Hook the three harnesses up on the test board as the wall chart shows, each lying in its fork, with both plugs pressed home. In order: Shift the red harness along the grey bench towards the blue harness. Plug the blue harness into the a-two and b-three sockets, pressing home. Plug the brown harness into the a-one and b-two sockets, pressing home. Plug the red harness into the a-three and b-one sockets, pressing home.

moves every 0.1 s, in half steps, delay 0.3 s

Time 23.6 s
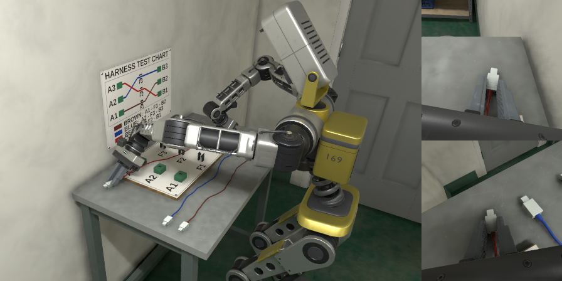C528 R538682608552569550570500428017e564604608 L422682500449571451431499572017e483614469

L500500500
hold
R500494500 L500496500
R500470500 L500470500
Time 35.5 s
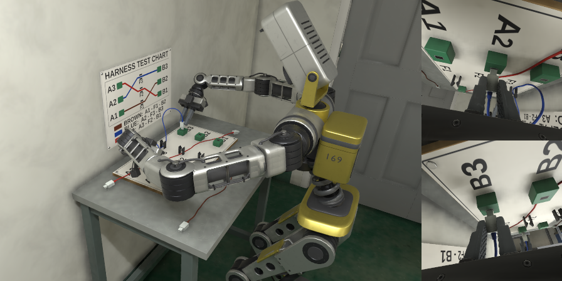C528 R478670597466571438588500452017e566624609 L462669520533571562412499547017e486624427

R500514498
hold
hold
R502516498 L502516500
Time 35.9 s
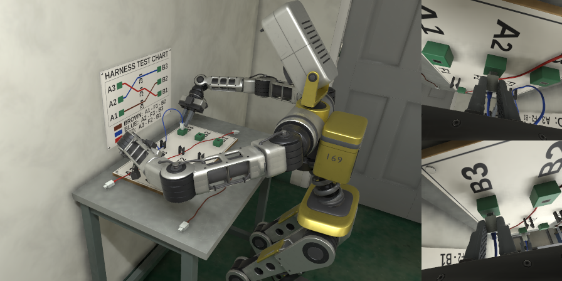C528 R478671597466571438588500452017e566625609 L462671520533570563412498547017e486625427

R502524498 L502522500
R500528498 L502528500
R500530498 L502530498
R500528498 L502526498
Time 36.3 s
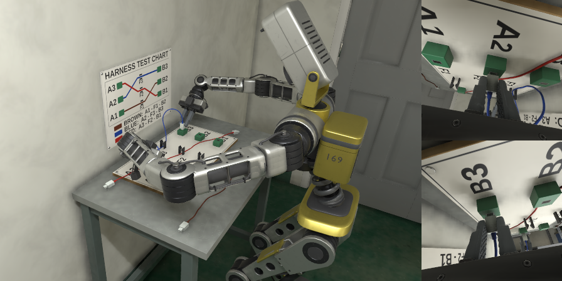C528 R478671597465570438587501452017e566626609 L462671520533570563412498547017e486625427

R500522498 L502522498
R500514500 L502514500
R500506500 L502506500
R500502500 L500502500
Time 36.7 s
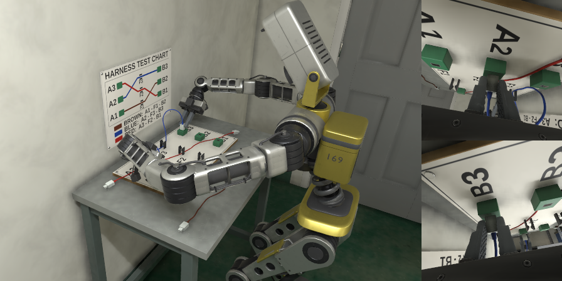C528 R478672597465570438587501452017e565627609 L462672520533570564412498547017e486626427

R498498500 L500498500
hold
hold
R500498500500500500516 L500498500500500500516
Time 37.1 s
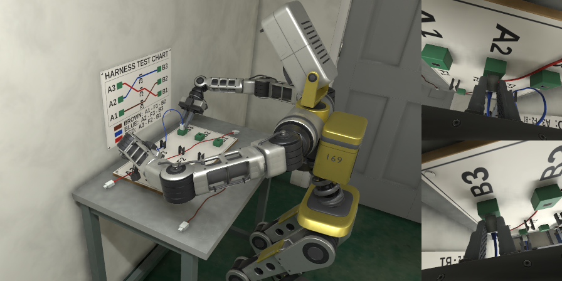C528 R478672597466571438588500452017e566626609 L462672520533570563412499547017e486626427

R500498502500500500519 L498498498500500500519
R509488511 L494486487
R519474523 L487474474
R529454536 L479456461e507476477
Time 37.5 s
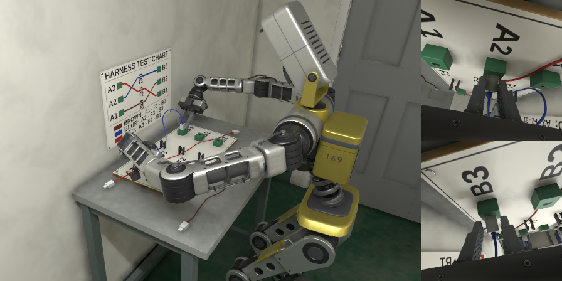C528 R478672597467571438588500452036e565626609 L462672520533571563412499547034e486626427

R535446541 L474446452
R524464528 L484464468
R509488509
hold
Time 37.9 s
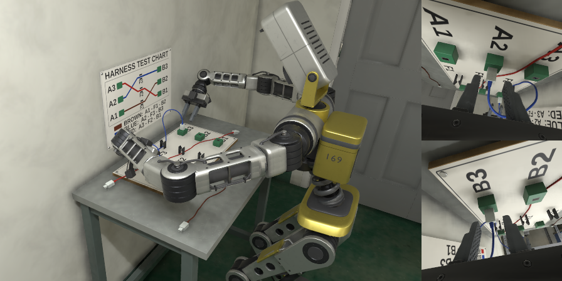C528 R482666601466571438588500452036e569623612 L460666515533571563412499547036e487623424

L500500502
R504502499502500500500 L503500496498500502500
R527504494513500494500e531482521 L511504481487500506500
R554506489524500485500e552468531 L519508462476500513500
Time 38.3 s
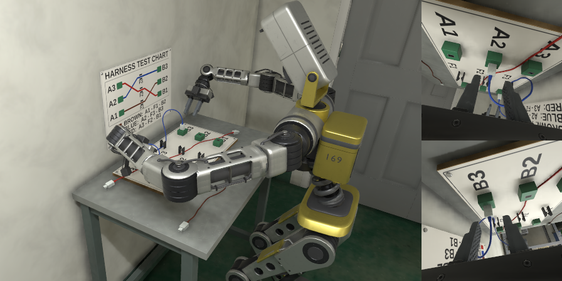C528 R485662605466571438588500452036e571621614 L457662511533571562412499547036e488621422

R566504489529500484500 L524506455470500516500
R566506489530500484500 L525506453468500516500
R566506489531500482500 L524504455470500516500
R566506487531500482500 L525506453470500516500e509478479
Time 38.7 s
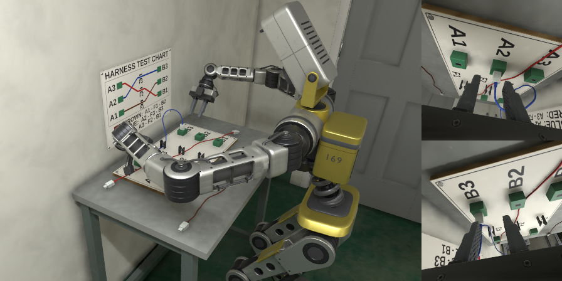C528 R493663603472580448588500452036e578618617 L460663505528580553412499547036e489619419

R566504487531500482500 L525506453470500516500e512476484
R566504489531500482500 L527506453468500516500
R566504489529500482500 L525504453468500516500
R564502489529500482500 L525502453470500516500
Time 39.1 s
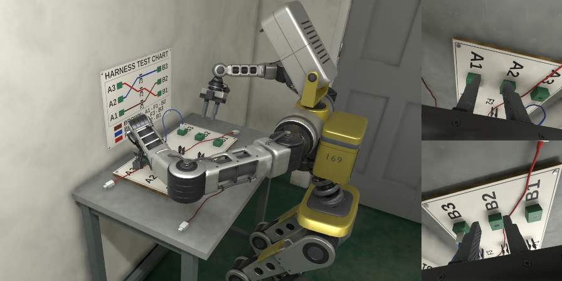C528 R507664601483593469587500451036e589612621 L466664495516593533412499547036e492614414

R566502489531500482500 L525502453470500516500
R566502489531500482500 L523502453468500516500
R566502489529500482500e504480499 L525502453468500514500
R566500489529500482500 L525502453468500514500
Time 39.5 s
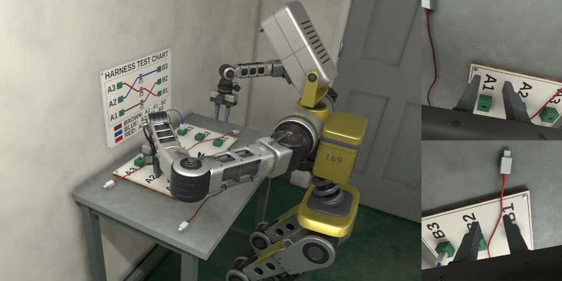C528 R522665598495600491587500451036e594607622 L471664484504599510412498547036e494611411

R566500489531502482500 L525502453468500516500
R566502489531502482500 L524502455470500516500
R566504489531500482500 L524504455470500516500
R566506489531500482500 L525506453468500516500
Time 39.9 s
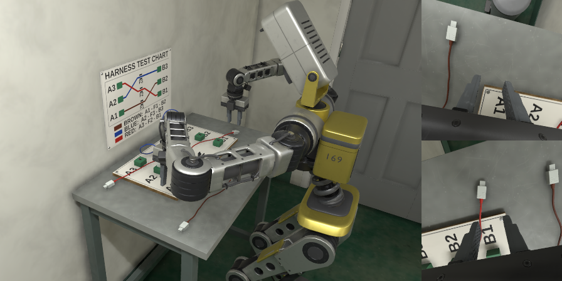C528 R537665596509599514587500450036e596604622 L476665474492599486412499547036e494610410

R564510487529500482500e471486490 L525510453468500516500
R564512487529500482500e462472485 L525514453470500514500e494496513
R564514487531500482500e451466477 L524516455470500514500e487490518
R564516487529502482500e443480474 L524514457470500516500e485490524
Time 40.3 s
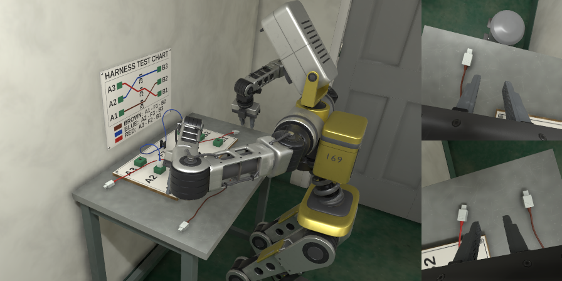C528 R552666593521591537586500450036e593602621 L482666463479591463412499547036e494610411

R558516488525502483500e446500478 L522514461472500514500e484490526
R548512490520500487500 L519512468478500511500e486484526
R527506496513500494500 L511506481487500506500e491488519
hold
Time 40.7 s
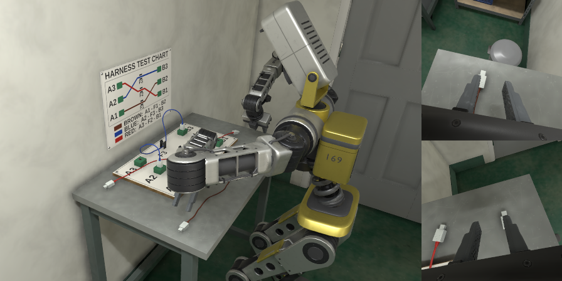C528 R566669590533577555586500449036e583597617 L487669453469577444412499548036e491609415

hold
hold
R498532498 L502532502
R498558498500498500500 L504558503
R498554500 L502554502
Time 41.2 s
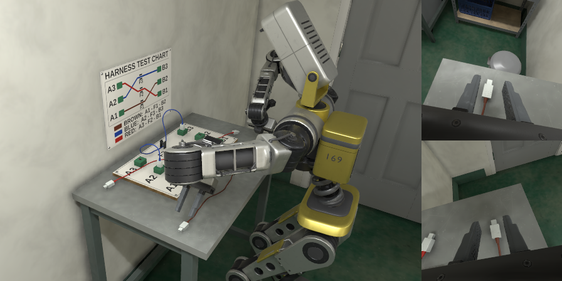C528 R571670589536570561586501449036e576598615 L489670450466571438412499548036e490607419

R500536500 L502536502
R500518500 L502518500
R500506500 L500506500
hold
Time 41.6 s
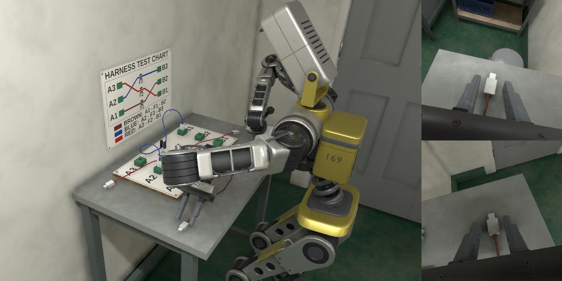C528 R570679589535570562587500450036e573604614 L489679450466571438412500548036e488611422

R500500498500500500464 L500500500500500500464
hold
R500500500
hold
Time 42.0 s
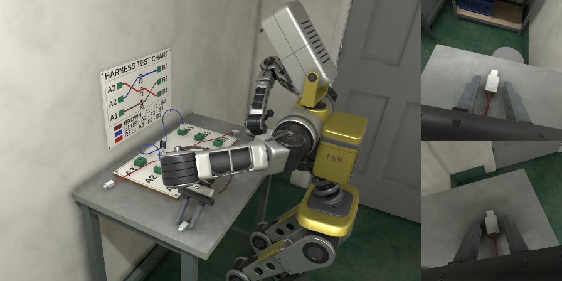C528 R571682589535570562587501450036e572606614 L489682450466571438412500548036e487612423

hold
hold
R496488501 L497490504
R491476505 L493476507
R481460509498500500500 L486458512
